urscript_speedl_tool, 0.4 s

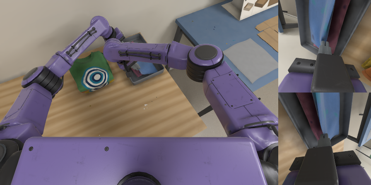R -11 600 418, 44 87 22, 77 -49 40, 2. L -86 601 559, 44 87 22, -78 49 -40, 2. Base. Head 0 66. Camera 657, 0 91 41, 100 0 0

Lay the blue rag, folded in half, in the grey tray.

speedl(in_tool([-0.001, -0.040, 0.015, 0.03, 0.00, 0.00]), a=5) # right
rq_move(245) # right
speedl(in_tool([0.000, 0.039, 0.015, -0.05, 0.00, 0.00]), a=5) # left
rq_move(245) # left
set_base([0.000, 0.000, 0.000])
set_head([0.00, 0.00])
